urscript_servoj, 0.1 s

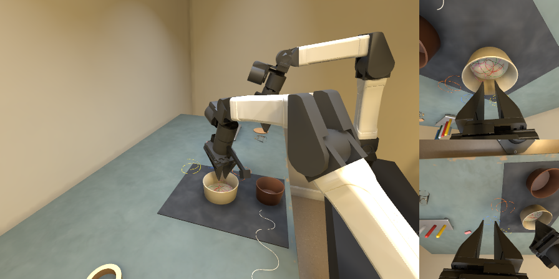R joints 12 11 90 63 93 10, 398 -226 986, 28 1 -96, -3 100 1, 23. L joints 35 54 49 58 90 0, 487 -4 876, 27 -19 -94, 59 81 0, 22. Camera 292 489 1260, 40 -81 -42, -90 -44 1
servoj([0.2154, 0.1872, 1.5698, 1.1064, 1.6159, 0.1781]) # right
rq_move(178) # right
servoj([0.6193, 0.9389, 0.8518, 1.0155, 1.5677, -0.0077]) # left
rq_move(180) # left

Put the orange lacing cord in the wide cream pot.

servoj([0.6186, 0.9143, 0.8422, 1.0299, 1.5671, -0.0077]) # left
